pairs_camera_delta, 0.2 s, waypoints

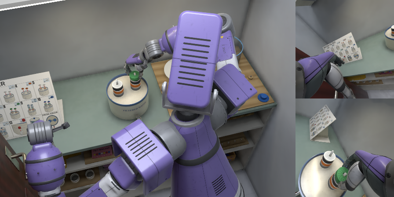R -65 -117 1493, 2 64 77, -85 -40 35, 43, tips 14 17 124, 24 75 125, 6 75 125, -11 43 56. L -380 158 1164, 3 63 78, 61 61 -51, 96, tips 15 12 123, 21 -106 124, 4 -106 125, -13 -107 122. Base. Camera 1307, -3 -63 -78

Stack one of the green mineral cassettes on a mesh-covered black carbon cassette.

R: position x=+0 y=+3 z=+4 grip=-14 thumb thumb_x=+0 thumb_y=+2 thumb_z=+0 index index_x=+0 index_y=+0 index_z=+0 middle middle_x=+0 middle_y=+0 middle_z=+0 ring ring_x=+0 ring_y=+0 ring_z=+0 | L: position x=+0 y=+0 z=+0
